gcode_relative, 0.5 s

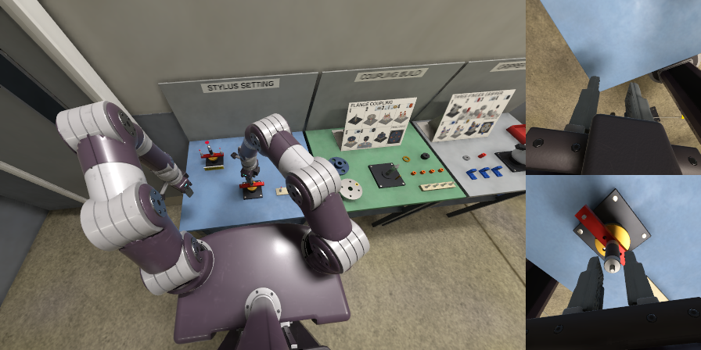R 454 8 1003, 0 -1 -100, 87 -49 0, 28. L 373 298 1081, 1 0 -100, -56 -83 0, 34. Base. Camera 11 -5 1792, 50 -5 -86, -11 -99 0

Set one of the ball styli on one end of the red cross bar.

T1 G91 G1 X-8.8 Y-50.9 Z15.0 A0.2 B0.0 C19.8 S28.7
T2 G91 G1 X0.0 Y-0.4 Z0.1
